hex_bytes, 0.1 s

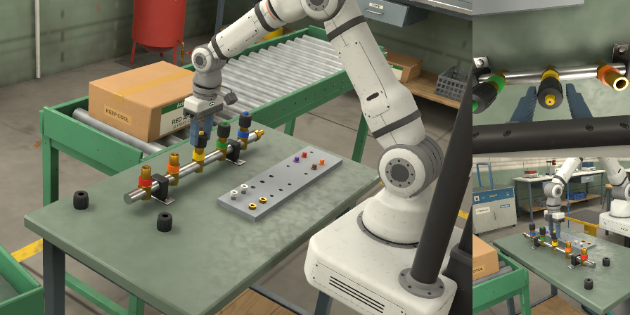R -4 746 1575, 0 100 0, -59 0 -81, 43. Base. Camera 866, 6 45 89, 99 -12 0

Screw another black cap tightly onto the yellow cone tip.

7FF8018067FD7FF5689C3800800800
